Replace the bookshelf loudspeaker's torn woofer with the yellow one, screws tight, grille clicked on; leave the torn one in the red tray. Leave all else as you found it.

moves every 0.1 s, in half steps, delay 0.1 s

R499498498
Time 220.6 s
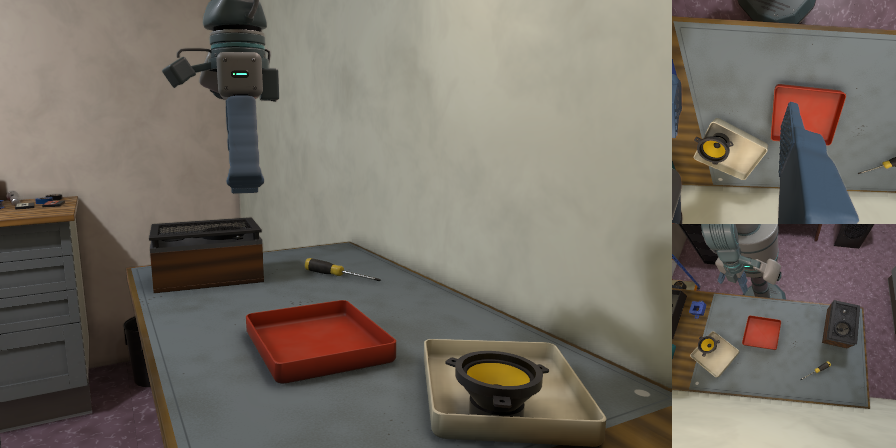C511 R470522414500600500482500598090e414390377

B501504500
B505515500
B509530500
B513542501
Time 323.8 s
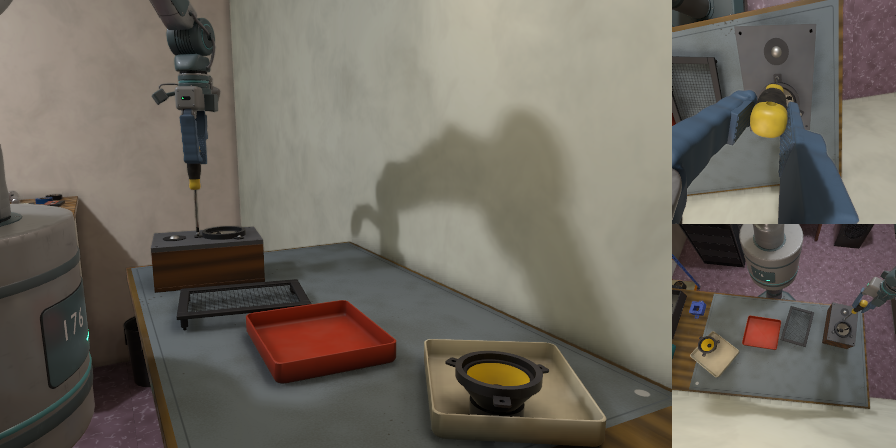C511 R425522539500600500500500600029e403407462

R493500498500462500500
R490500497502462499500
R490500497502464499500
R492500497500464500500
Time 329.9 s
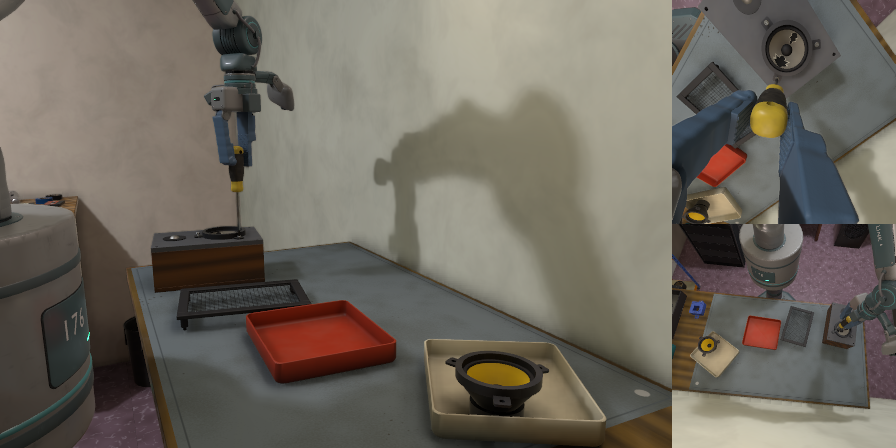C511 R450523532500600500556500583029e415409459

R483500505501386502500
R483500500501386502500
R481500497501384502500
R482500492503384501500
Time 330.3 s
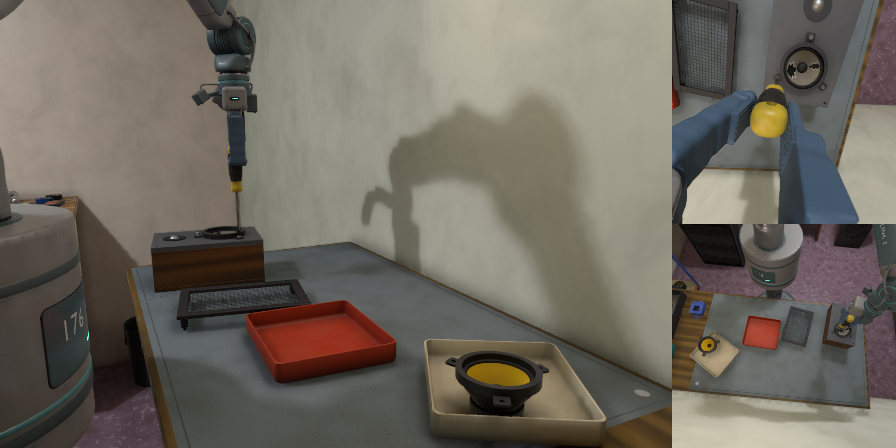C511 R447523534501600500473501596029e413409460

R483500490501384502500
R486500486501386502500
R487500484501386502500
R491500482500384500500
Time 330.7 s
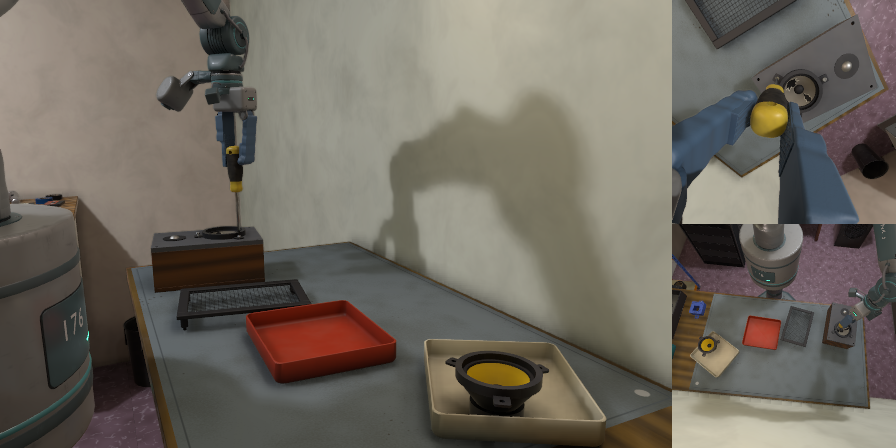C511 R444523532500600500409500541029e412407458

R494500481500384500500
R499500481500386500500
R502500482500386500500
R506500483499384498500
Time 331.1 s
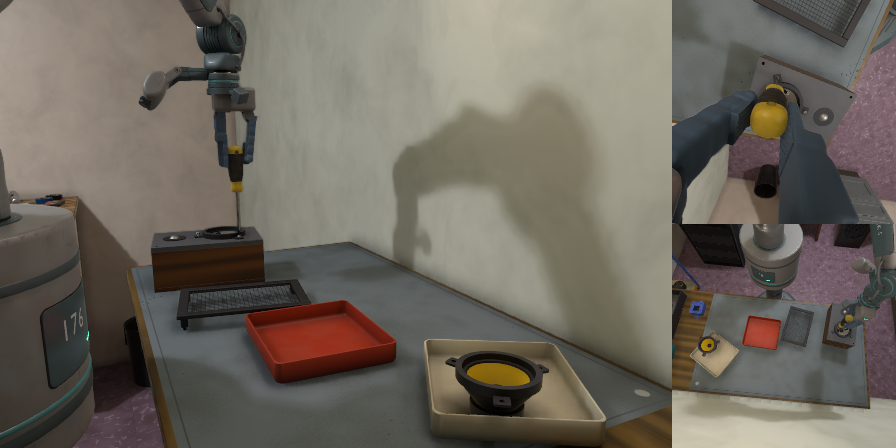C511 R443523528499600501410500456029e411405456

R509500484499384498500
R512500487501386497500
R513500489501386497500
R515500494501384497500
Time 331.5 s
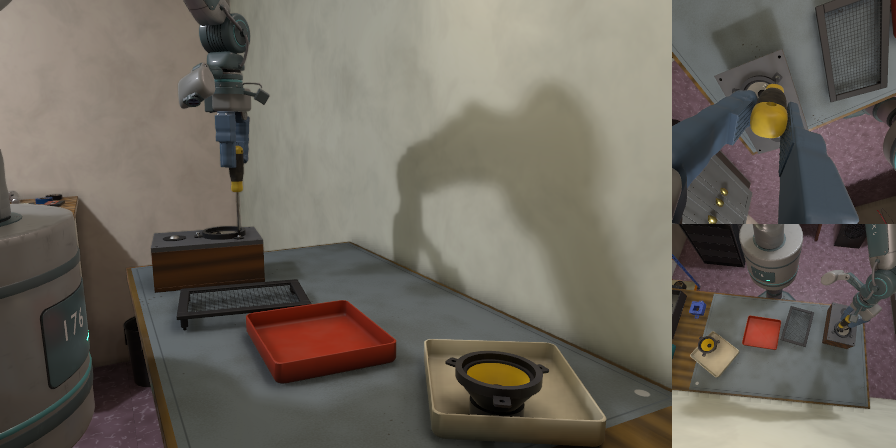C511 R445523526499600500476500403029e412404455

R516500498501384497500
R515500500503386497500
R514500503505394496500
R508500503503434497500
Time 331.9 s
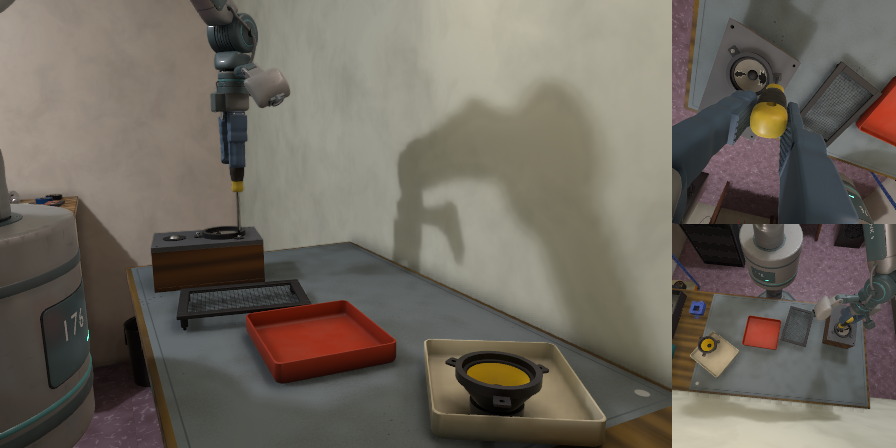C511 R448523525498600499559500419029e414405455

R503500501504476499500
hold
hold
R497490499
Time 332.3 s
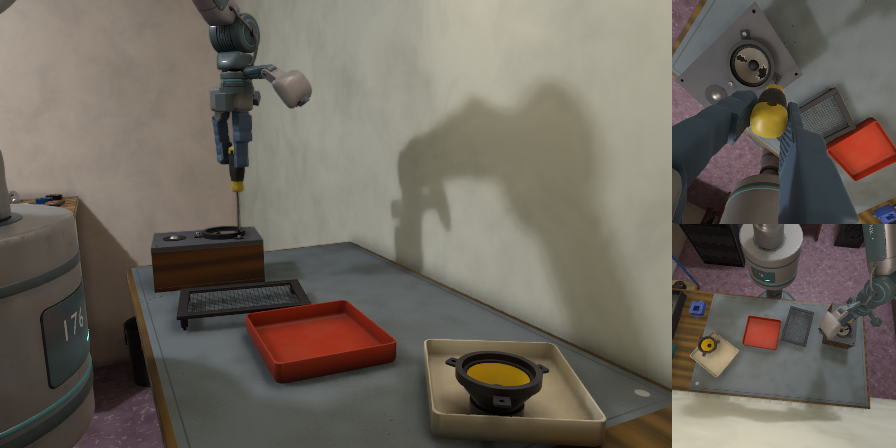C511 R449523526499600500580500440029e414406455

R497480497502508499500
R491482493502548499500
R486492491500592500500
R481498495498612501500
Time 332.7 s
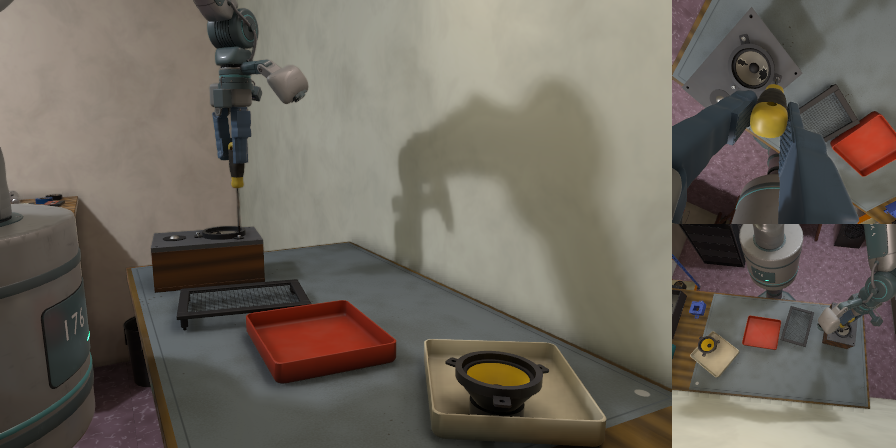C511 R449521525500600501570501428029e413404454

R480498499496614501500
R481498501498614501500
R483498505498614501500
R486496508501614502500
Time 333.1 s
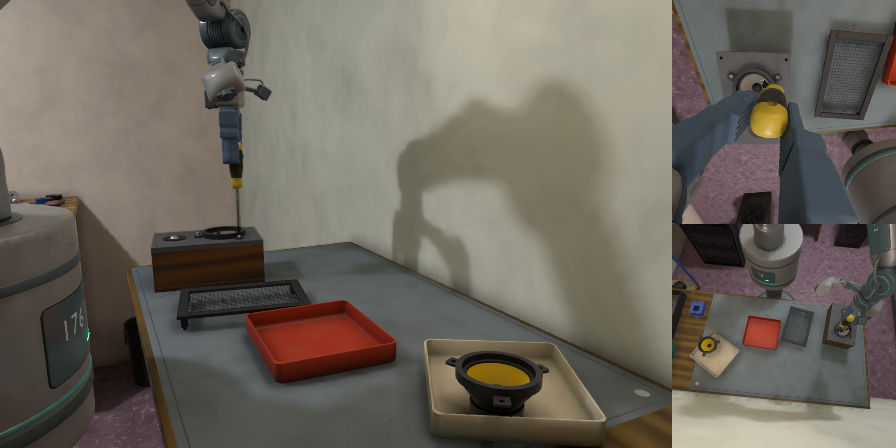C511 R445521525500600500502500400029e412404454

R487496511501614502500
R490496513501616502500
R495498515498616501500
R500498515500614500500
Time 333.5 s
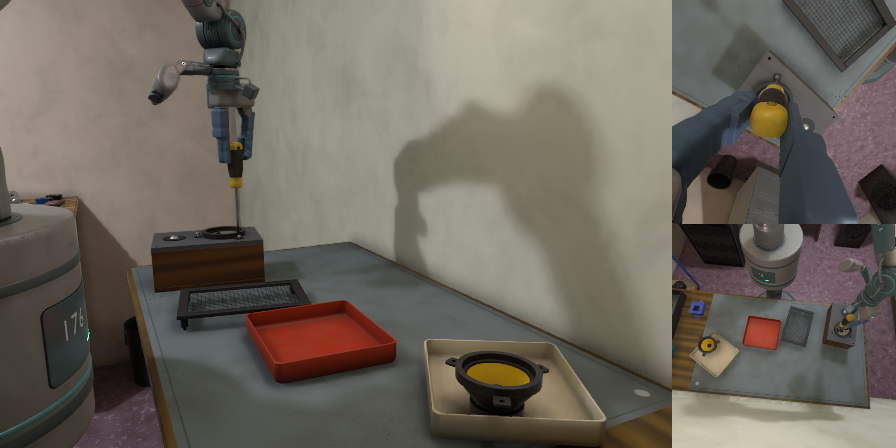C511 R443521528499600500418500443029e411404455

R501498514500614500500
R504496511500616500500
R508498510500616500500
R512498508502614499500
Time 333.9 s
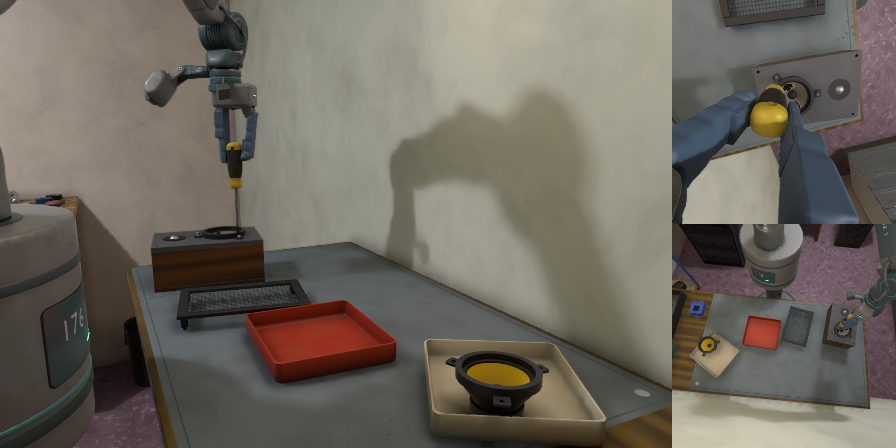C511 R443521532499600499404499528029e411407458

R515498505502614499500
R516496502500614500500
R516496498500616500500
R515498494499616498500
